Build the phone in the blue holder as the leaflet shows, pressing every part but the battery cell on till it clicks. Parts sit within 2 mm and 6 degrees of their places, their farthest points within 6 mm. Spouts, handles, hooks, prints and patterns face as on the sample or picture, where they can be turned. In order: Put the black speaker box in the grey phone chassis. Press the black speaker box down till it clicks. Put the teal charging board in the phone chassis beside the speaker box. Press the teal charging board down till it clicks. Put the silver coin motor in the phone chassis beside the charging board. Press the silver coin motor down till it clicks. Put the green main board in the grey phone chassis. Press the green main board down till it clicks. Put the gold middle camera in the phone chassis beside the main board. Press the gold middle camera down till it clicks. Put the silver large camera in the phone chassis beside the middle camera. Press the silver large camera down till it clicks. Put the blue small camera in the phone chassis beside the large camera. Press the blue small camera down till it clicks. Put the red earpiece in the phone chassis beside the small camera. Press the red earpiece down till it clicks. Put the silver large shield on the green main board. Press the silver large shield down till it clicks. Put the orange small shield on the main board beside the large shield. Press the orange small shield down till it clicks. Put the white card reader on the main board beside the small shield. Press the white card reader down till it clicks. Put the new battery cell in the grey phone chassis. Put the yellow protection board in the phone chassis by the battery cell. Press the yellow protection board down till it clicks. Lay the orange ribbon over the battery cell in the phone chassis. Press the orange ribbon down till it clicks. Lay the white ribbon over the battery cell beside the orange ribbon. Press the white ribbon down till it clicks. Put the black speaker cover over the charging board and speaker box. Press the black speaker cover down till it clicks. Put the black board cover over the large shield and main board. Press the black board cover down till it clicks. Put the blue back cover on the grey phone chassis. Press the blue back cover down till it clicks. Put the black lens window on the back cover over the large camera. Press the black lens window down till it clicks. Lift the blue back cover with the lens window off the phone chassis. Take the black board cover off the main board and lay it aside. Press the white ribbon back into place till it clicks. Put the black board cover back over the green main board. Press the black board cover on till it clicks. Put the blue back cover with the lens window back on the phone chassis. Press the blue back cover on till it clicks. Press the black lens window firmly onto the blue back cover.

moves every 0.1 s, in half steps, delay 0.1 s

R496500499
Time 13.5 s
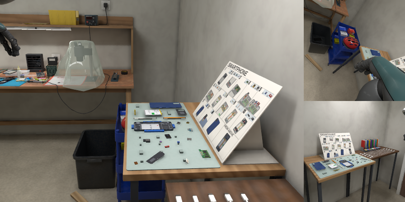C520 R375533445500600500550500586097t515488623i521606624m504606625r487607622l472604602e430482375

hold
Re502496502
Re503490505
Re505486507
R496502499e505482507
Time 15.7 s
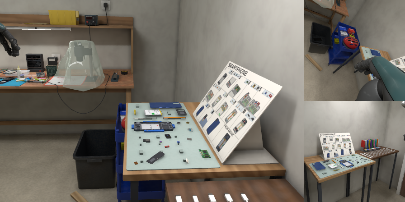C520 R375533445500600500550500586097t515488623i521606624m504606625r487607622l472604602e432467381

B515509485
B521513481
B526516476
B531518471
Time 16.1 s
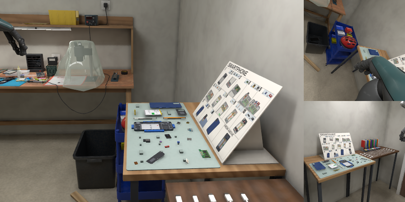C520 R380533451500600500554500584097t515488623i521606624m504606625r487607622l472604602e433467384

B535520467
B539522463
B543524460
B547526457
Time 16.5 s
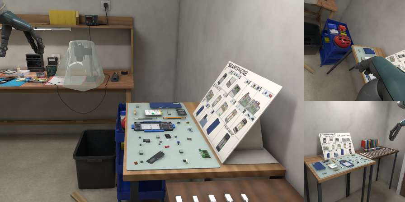C520 R390533463500600500562500579097t515488623i521606624m504606625r487607622l472604602e436467390

B550528454
B553529450
B555530448
B557531446
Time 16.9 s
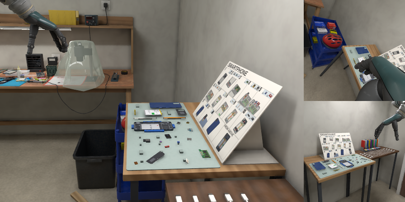C520 R407533478500600500572500570097t515488623i521606624m504606625r487607622l472604602e443467399

B559533445
B561533443
B562534443
B562534442
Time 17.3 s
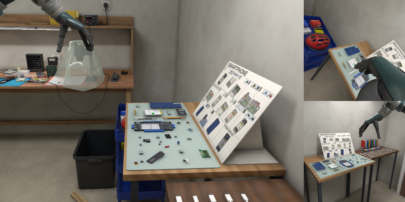C520 R429533492500600500582500557097t515488623i521606624m504606625r487607622l472604602e452467408

B562534442
B561533443
B560533444
B559532445
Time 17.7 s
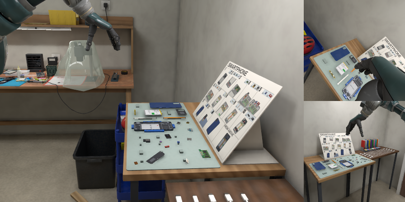C520 R454533503500600500590500543097t515488623i521606624m504606625r487607622l472604602e463467417

B557531446
B555530449
B552529452
B549528454
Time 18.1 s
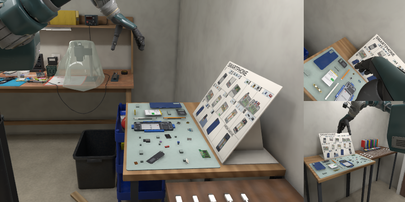C520 R478533509500600500596500529097t515488623i521606624m504606625r487607622l472604602e474467422

B545526457
B542524461
B538521465
B534519468
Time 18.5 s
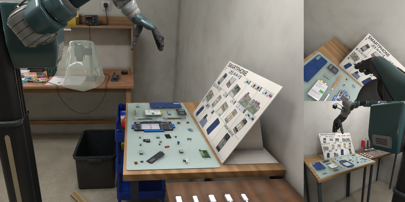C520 R497533512500600500598500518097t515488623i521606624m504606625r487607622l472604602e484467426

B529517472
B524514477
B519511482
B514508487
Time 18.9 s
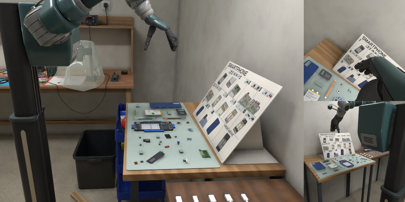C520 R510533512500600500599500511097t515488623i521606624m504606625r487607622l472604602e491467428

B509506491
hold
hold
hold
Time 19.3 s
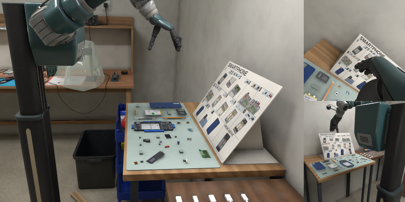C520 R514533512500600500600500508097t515488623i521606624m504606625r487607622l472604602e493467428

hold
hold
hold
hold
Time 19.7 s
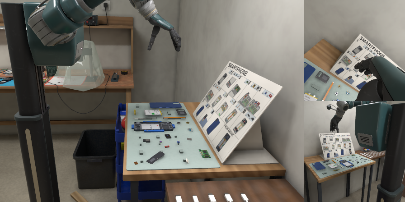C520 R513533512500600500600500508097t515488623i521606624m504606625r487607622l472604602e493467428

hold
hold
Ri499500500m500495500r500499500
Ri497500500m500471496r500482501l500495503
Ri495500500m501446477r501452490l503467506
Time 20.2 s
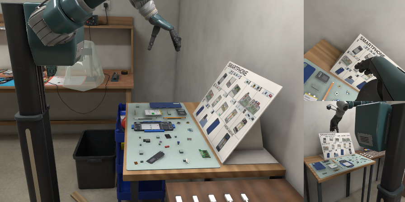C520 R513533512500600500600500508097t515488623i521606624m504603625r487606622l472604602e493467428

Ri495500500m502447460r502438461l507440489
Rm502469455r502456449l507442460
Rm501490471r501482461l502470455
Rr501498480l500494469
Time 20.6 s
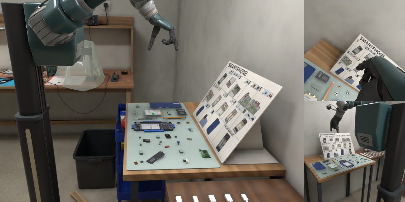C520 R513533512500600500600500508073t515488623i515605624m506545581r489541579l478538580e493467428

Rl501502489
Rr500500495l501500496
Rr500500498
Rl500500499
hold
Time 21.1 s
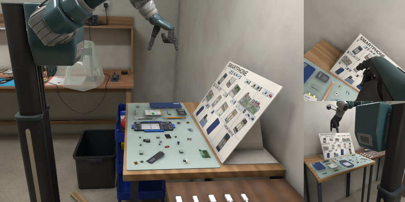C520 R513533512500600500600500508073t515488623i515605624m506544575r490540566l479539560e493467428

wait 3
R496512491t500502501i500494502
R491530474t500507502i500487502
R485556450502500500500t500512501i500484498
R480574431t500513501i500488496
R476588418t500510500i500492491e497548426
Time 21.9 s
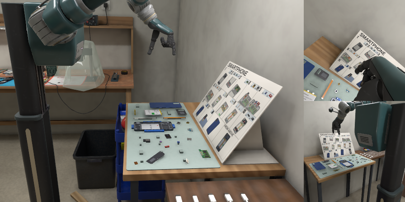C520 R512538507500600501600500508060t515494624i515592625m506544575r490540566l479539560e493470424

R475590416502498500500i500496492e492552423
R475592416i500497494e486558420
R477592416502500500500t500499497e482568421
R477594416502500500500t500504493e473570416
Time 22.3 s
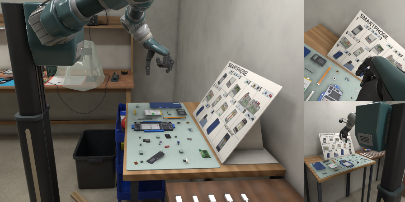C520 R508557490500600502600500509045t515504625i515583616m506544575r490540566l479539560e492481408

R477592416t500505492e463572414
R477592416502498500500t500504492e446592407
R476590418502500498500t500503498i500498500m500500499e426614395
R476588418502500498500t500508501i500491499m500500497r500500498l500501498e407610399
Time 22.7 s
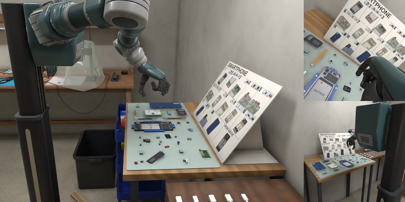C520 R504576472499600504600500510040t515509617i515583615m506544575r490540566l479539560e485496391

R476582422t500501498i500501500m500499500r500501500l501500500
R483564440i500503500r500500501e416552440
R489544461m500500501r500500501l500500501e436538460
R495522483
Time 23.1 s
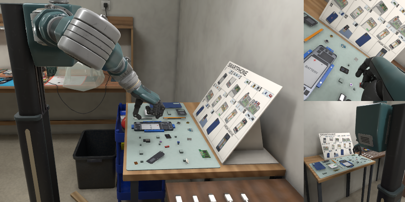C520 R499592456500600505599500510036t515512615i515581615m506543574r490540566l479539559e468514375

R498508498
hold
hold
hold
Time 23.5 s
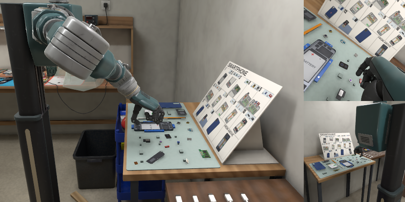C520 R499595454500600505599500510038t515511614i515583615m506544574r490540566l478539560e464517373

hold
hold
R497498504
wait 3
R496528501t501505493i501495493
R494558501502502500500t501511492i501489493
R492576499t500506499i500494499m500500499r500500499l501500499
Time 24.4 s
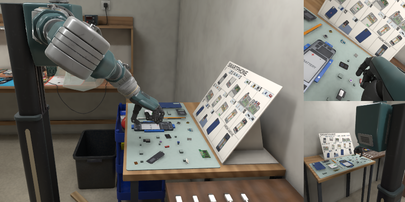C520 R499597454500600505599499510036t516512613i515581613m506544574r490540566l478539560e464517373

R494570499t500499499i500501498m501500500r500500499l501500500e512528512
R494544501t500501498i500498498r500500501
R495516503t500500497i500500498m500500501r500500501
R498502502t500502498i500496499
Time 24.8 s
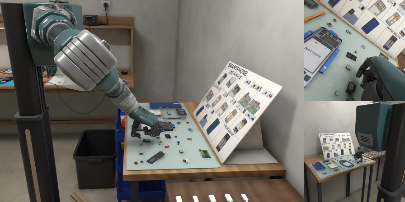C520 R498610454500600506600500509028t516517608i516576608m507544574r490540566l479539559e467523376

Rt500502499i500497499
Rt501512497i502489496m500500498r500500497l500500498
Rt500501500i500499500m500499500r500500499l500499500
Rt500502500i500497500m500500499l500500499
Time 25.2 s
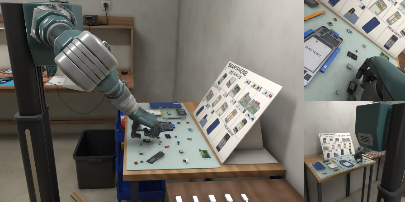C520 R498611454500600506600500509021t516522606i517570606m506544574r490540566l479539559e467523376

Rt500496501i499505502m500500501r500500501l500500501
Rr500500501
hold
hold
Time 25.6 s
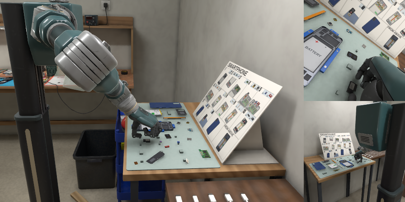C520 R498610454500600506600500509021t516522606i517571607m506543574r490540566l479539559e467523376

hold
R498508502
R498516502498502498500
R498520502
R500516502
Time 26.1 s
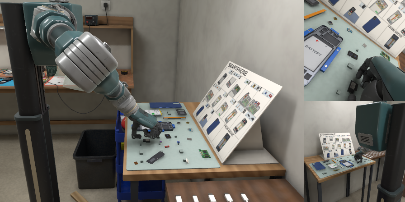C520 R498612454500600505600499509022t516522606i517572607m506543574r490540566l479539560e468524376

R500510502
hold
Re491504494
hold
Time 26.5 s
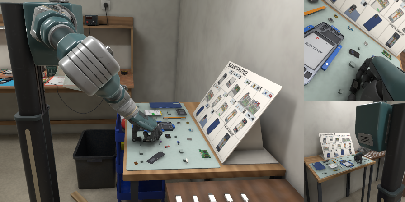C520 R498614454501600505600499508022t516522606i517572607m506543574r490540566l479539560e468526377

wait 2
R498502502
R498504502
R498504502
hold
Rt500500501
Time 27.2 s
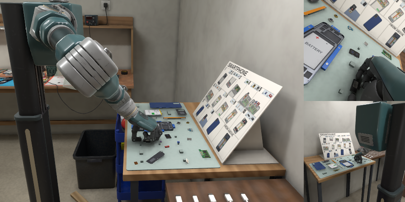C520 R498614454501600505600499508022t516522606i517572607m506543574r490540566l479539560e468527377

Ri500500501
hold
R498502502
R498496500i500500501
R500494500
R500496502500500500500
hold
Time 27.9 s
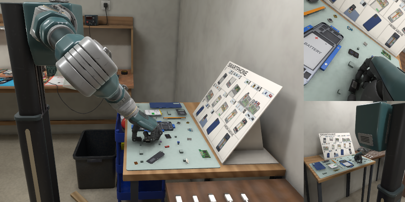C520 R498614453501600505600499508022t516522607i517572608m506543574r490540566l479539560e467526376

hold
R498498502
Rt500503500i500496500
Rt501505500i501494500
hold
Ri501495500
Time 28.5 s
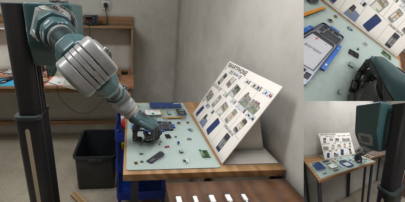C520 R498614454501600505600499508016t517525607i517568608m506543574r490540566l479539560e467526376

Rt500502500
hold
Rt500503499i500499499
Rt500500499i500497499
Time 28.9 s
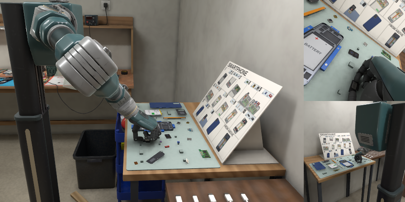C520 R498614454501600505600499508012t517527607i518564608m506543574r490540566l479539560e467526376

R498500502t500502499i500495498m500500497r500500497l500500498
Rt500502499i501495498l501500497
R498498502t500504499i501495498m500500497r500500497
R498492502m500500497r500500497l501501497
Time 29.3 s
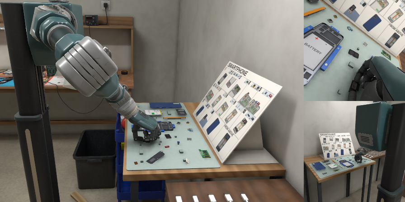C520 R498614454501600505600499508012t517527607i518564608m506543572r490540564l479539557e467526376

R497486504500498500500m500500497r500500497
R496478509500490500500t500503498m500500497r500500497l500500498
R492474519500476500500m500500497r500501497l500500498
R487482536500454500500t500502498l500501498
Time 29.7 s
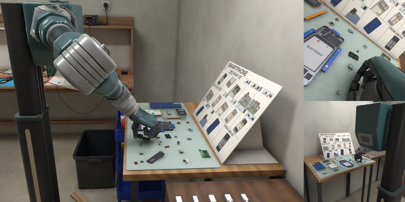C520 R498611455500600505599499513012t517528607i518564608m506544568r490540560l479540555e467525376

R484492552500436500500l500501499e499490496
R483498560500426500500i501496498r499501500e511492506
R481498561500422500500m500500501l500500501e522486512
R480498563500420500500r500501501e535480519
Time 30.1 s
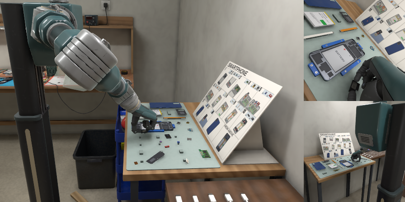C520 R495609464497600504584500554012t518528607i518564608m506544566r490541559l479541553e467523376

R480498563500420498500i500495498e547478531
R480500563500420498500t499503498m500501499e558476541
R478500563500420500500t500503498r500500499l500500499e570468560
R478504563502422500500i501494498m500501498e583454580
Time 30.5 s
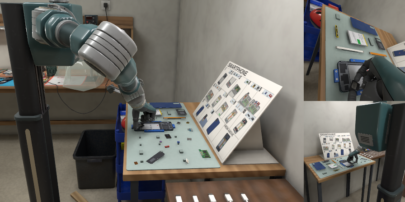C520 R491609477496600502542500591012t517528607i517564608m506544567r490542560l478541554e477519382

R479506559502426500500
R483508546500444500500t499502498i501495498e580430608
R491508529498462500500m500499501e553444587
R492506513500482500500t499501499i501496498r500500501l501500501e525472549
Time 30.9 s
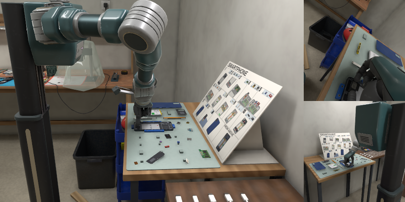C520 R488611488495600500498500600012t518528607i518564609m506545565r490542559l478541553e495507402

Rm500499502e513478527
R496500501m500500502r500500502l501499502
Rm500500502
hold
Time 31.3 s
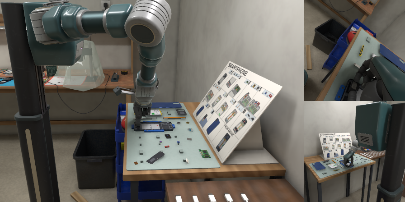C520 R488611488495600500492499600012t517528607i518564608m506544568r490541560l479540555e498504409

R495502503t500502498i501495498
R495506503498502500500m500500499r500500499l500501499
R498508502e496520491
R498508502m500500498e496516489
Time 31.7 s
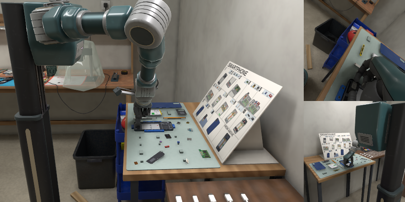C520 R488612488495600500493500600012t517528607i518564608m506544568r490541560l479540555e497505408

Rt499503499r499501499l500500499e497510493
R495502503i500494498m500501498r499501498
Rl500500499
Rt500503498i500495498
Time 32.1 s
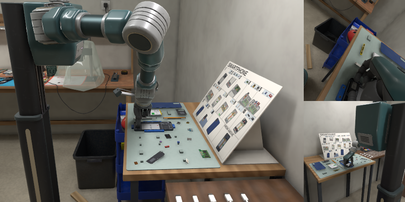C520 R488612488495600500493500600012t517527607i518564608m506544566r490542559l478541554e497508406

Rt500502498i501496499
Rt500501498i501497499m500500501r500500501
Rt500501500i500499500r500500501
Rt500499500i500501500m500500499r500500499e500504502
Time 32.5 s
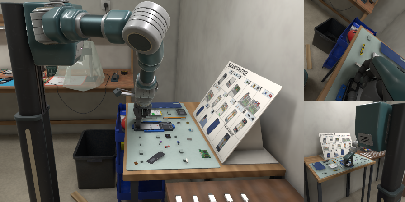C520 R488612488495600500493500600013t517527607i518564608m506545566r490542559l478541553e497508406

Rm500500499r500500499
Rt499498500i499503500
Rt499497500i499504500
Ri499504500
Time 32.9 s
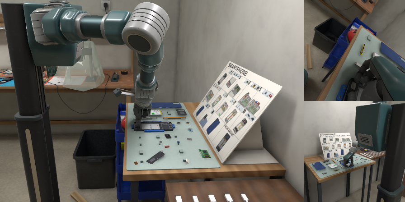C520 R488613488495600500493500600015t517526607i518565608m506545565r490542558l478541553e496508406

Rt500499500i499504501
hold
hold
R497486504t500495500i499509501m500499503r500500502l500500502e496494491
R498472502t499490501i498516501m500499505r500498503l501498503e490490486
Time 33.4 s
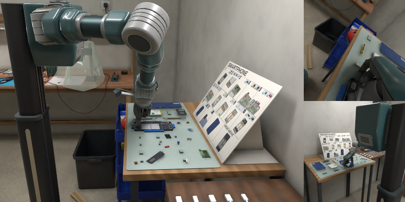C520 R488612488495600500493500600018t516524607i517568608m506545565r490542558l478541553e496508406

R499472494495500503500t498487507i498517507m500499507r500497504l501498503e494478491
R499484482489500506500t499491506i499508506m500500506r500498504l501499503e497476495
R503492474484502507500e496484497
R502498468482502509500t499499501i500498501m500500502r500500502l500500502e490500486
